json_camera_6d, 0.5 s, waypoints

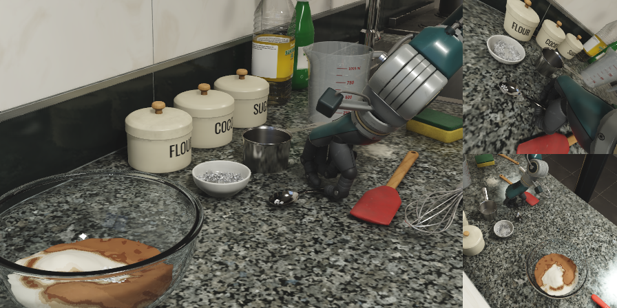R 135 57 893, -9 93 36, -47 -36 81, 7, tips 18 31 107, 18 63 108, 6 43 74, -10 40 66, -22 39 59. Camera 391, 2 -92 -38
{"arm": {"position": [0.135, 0.057, 0.893], "rotation": [-0.876, 0.093, -0.473, -0.473, -0.357, 0.805], "gripper": 0.007, "thumb": [0.018, 0.031, 0.107], "index": [0.018, 0.063, 0.108], "middle": [0.006, 0.043, 0.074], "ring": [-0.010, 0.040, 0.066], "little": [-0.022, 0.039, 0.059]}}

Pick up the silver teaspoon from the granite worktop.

{"arm": {"position": [0.134, 0.057, 0.893], "rotation": [-0.884, 0.158, -0.440, -0.463, -0.420, 0.780], "gripper": 0.007, "thumb": [0.018, 0.031, 0.106], "index": [0.018, 0.062, 0.107], "middle": [0.006, 0.043, 0.075], "ring": [-0.010, 0.040, 0.066], "little": [-0.021, 0.039, 0.059]}}
